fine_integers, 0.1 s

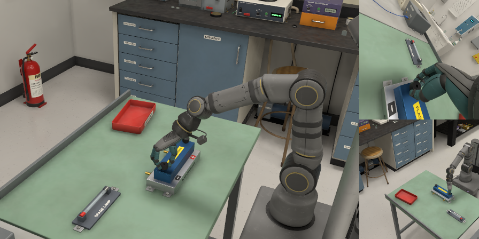R 456 81 86, -1 -1 -100, 82 57 -1, 16, tips 13 24 105, 19 54 106, 3 53 105. Base. Camera 43 1015 842, 32 -80 -50, -92 -40 5
45564,8111,8606,14500,27852,-239,1649,1313,2446,10452,1918,5448,10589,281,5261,10546,0,0,0

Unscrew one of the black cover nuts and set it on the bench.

45646,8326,8678,5143,30970,-56,153,1419,3961,9966,1685,4182,10154,340,4623,10308,4,-12,-4
